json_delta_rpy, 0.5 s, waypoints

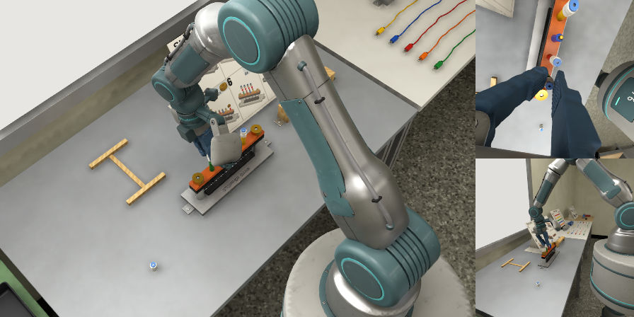R 496 -7 143, -22 -16 -96, -97 -8 24, 13. Camera -98 416 1187, 43 -36 -82, -64 -77 0

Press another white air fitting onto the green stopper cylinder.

{"arm": {"position": {"x": -4.3, "y": -0.3, "z": -2.2}, "rotation": {"roll": 0.3, "pitch": -3.9, "yaw": 0.0}, "grip": 0.00}}
